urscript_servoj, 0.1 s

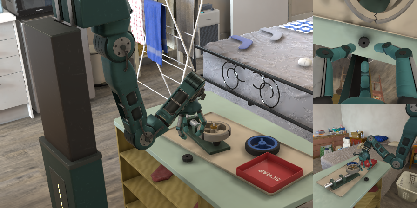R joints 3 4 123 42 -110 123, 389 50 120, 0 0 -100, -27 -96 0, 46, tips 0 -31 152, 27 16 152, -27 15 152. Torso joints 706. Base. Camera -615 -1295 998, 49 77 -41, 82 -57 -7
servoj([0.0593, 0.0698, 2.1387, 0.7283, -1.9212, 2.1498])
rq_move(176)
set_thumb([0.000, -0.031, 0.152])
set_index([0.027, 0.016, 0.152])
set_middle([-0.027, 0.015, 0.152])
set_torso([0.706])
set_base([0.000, 0.000, 0.0000])

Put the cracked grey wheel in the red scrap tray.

servoj([0.0466, 0.2091, 2.0458, 0.7368, -1.9533, 2.1949])
rq_move(203)
set_thumb([0.000, -0.027, 0.151])
set_index([0.022, 0.012, 0.150])
set_middle([-0.021, 0.012, 0.150])
set_base([0.000, 0.000, 0.0004])
